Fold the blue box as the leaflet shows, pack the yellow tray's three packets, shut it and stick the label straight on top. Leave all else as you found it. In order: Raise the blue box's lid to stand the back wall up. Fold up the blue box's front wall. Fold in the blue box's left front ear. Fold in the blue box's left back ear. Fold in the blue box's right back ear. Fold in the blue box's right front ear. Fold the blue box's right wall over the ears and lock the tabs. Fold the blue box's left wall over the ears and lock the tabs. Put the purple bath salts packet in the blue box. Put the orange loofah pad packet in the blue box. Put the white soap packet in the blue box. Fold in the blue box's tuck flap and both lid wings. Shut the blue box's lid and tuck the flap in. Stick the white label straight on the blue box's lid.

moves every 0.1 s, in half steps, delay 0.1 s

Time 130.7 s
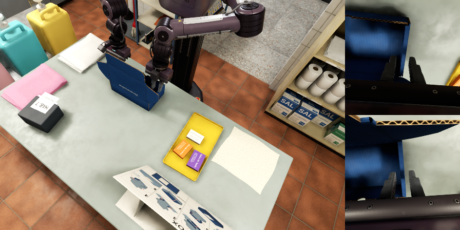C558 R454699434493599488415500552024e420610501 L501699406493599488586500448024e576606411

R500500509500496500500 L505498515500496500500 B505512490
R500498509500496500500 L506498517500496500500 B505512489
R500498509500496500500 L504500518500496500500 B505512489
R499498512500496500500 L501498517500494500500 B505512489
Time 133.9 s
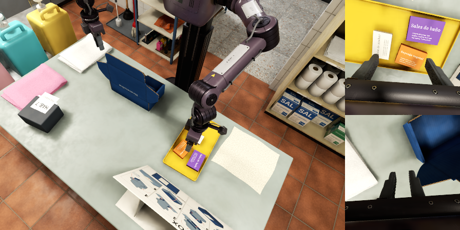C558 R435675442513598487565482426024e422590525 L542705342499600501457500410095e585610399

R484486494489430505500 L524504438499508498500
R489490485486420504500e504500480 L511500466
R494492478485410505500e506500471
R500494471481408507500e505504464 L503496505498500501500
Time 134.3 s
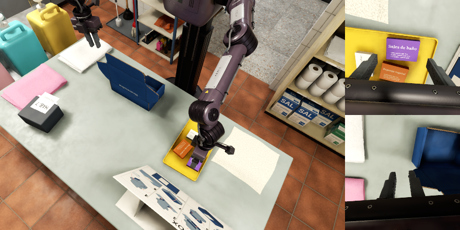C558 R431672440517598487595480476024e423589524 L546706329500600501452501412095e570618400

R504498467481408507500e507504459
R505500464481408507500e513502452
R504500463480408505500e514506449
R504502463480406505500
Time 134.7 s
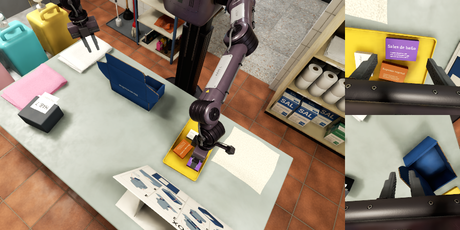C558 R431672432521597487588487546024e425589516 L546706329500600500452500412095e571617400

R505500469482418504500e517504452 L503498505
R504498485488454503500e508508470
hold
hold
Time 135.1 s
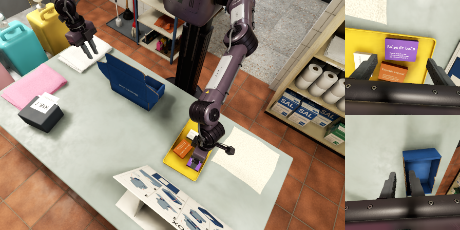C558 R432672425525596489550497586024e427589509 L547706328500600500452500412095e571617400

hold
hold
hold
L502498508
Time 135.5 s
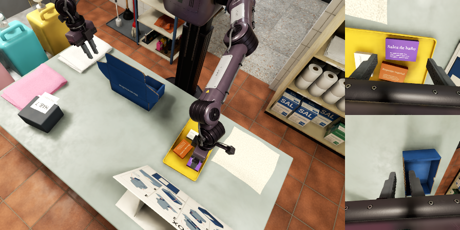C558 R432672425525596489550497586024e427589509 L547706328500600500452500412095e571617400

L502498510
L502496510
hold
hold
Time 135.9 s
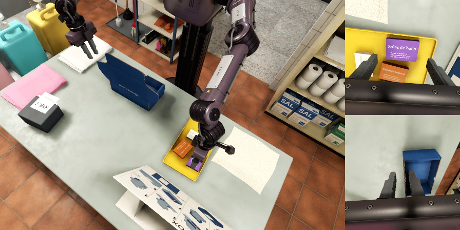C558 R432672425525596489550497586024e427589509 L547706329500600500452500412095e572616399

hold
L503540505500500500497
L504578505
L503574505
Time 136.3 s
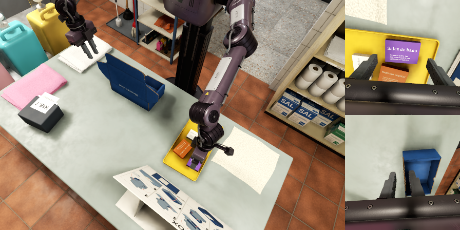C558 R432672425525596489550497586024e427589509 L547712329500600501452501412095e571619399

L502544504
L501520506
hold
hold
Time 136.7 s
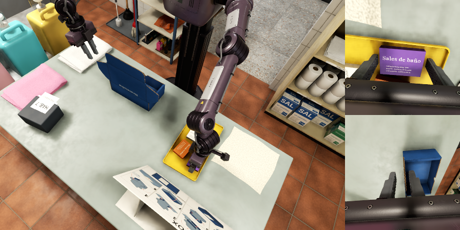C558 R432672425525596489550497586024e427589509 L547722329500600501452500412092e567628401

L503496507498500501497
hold
L503498507500500500497
hold
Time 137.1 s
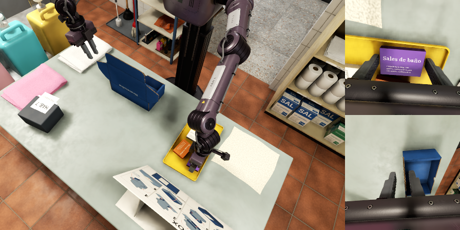C558 R432672425525596489550497586024e427589509 L547721329500600500452500412086e568627400

L501496506500500500497
hold
L502498508500500500497
hold
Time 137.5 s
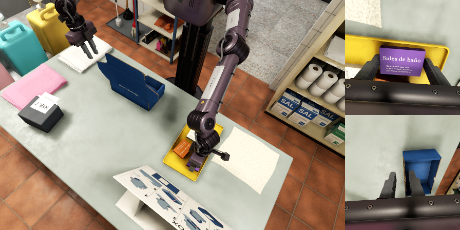C558 R432672425525596489550497586024e427589509 L547721329500600500452500412080e568628400

L503498507500500500497
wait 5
L503496507
hold
L502496508
hold
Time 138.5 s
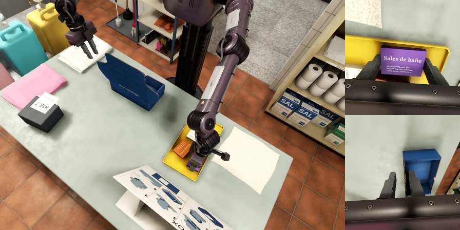C558 R432672425525596489550497586024e427589509 L547721329500600500452500413079e568628400

hold
L502460510
L501426515e522454494
L492430539
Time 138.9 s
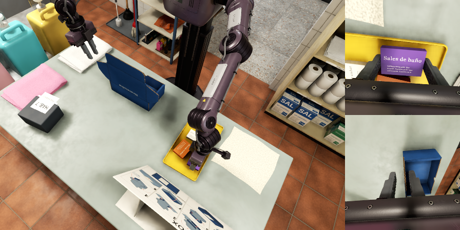C558 R432672425525596489550497586024e427589509 L547716329500600500452500412079e569625400

L483454568
L476466584
L469474594500502500500
R499500503 L464480601
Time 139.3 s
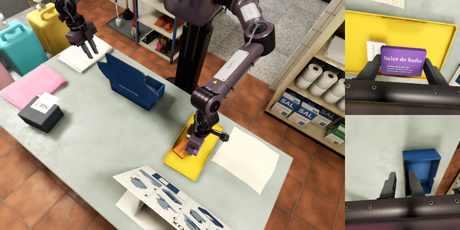C558 R432672425525596489550497586024e427590509 L542706343500600500452500412079e585613399

L464482606500502500500
L465482605502504499500
L465482603e508488503
L465484603e496484502
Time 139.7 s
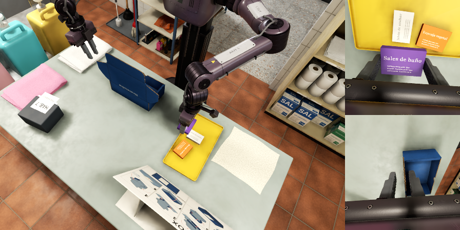C558 R432672425525596489550497586024e427590509 L534702365500600499450500413079e596610400

L465482603500502500500e492484502
L459484601e478484499
L450486596e460476499
L439490586502502499500e441480497
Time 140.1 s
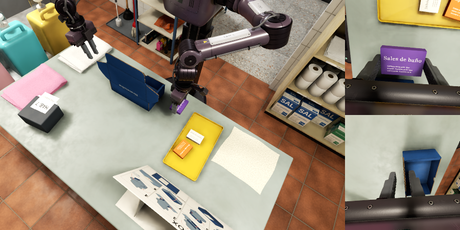C558 R432672425525596489550497586024e427590509 L525699387500600499449499414079e595607401

L428494576e423492496
L417498568e413500499
L414502561e407504504
L411502555e403508510
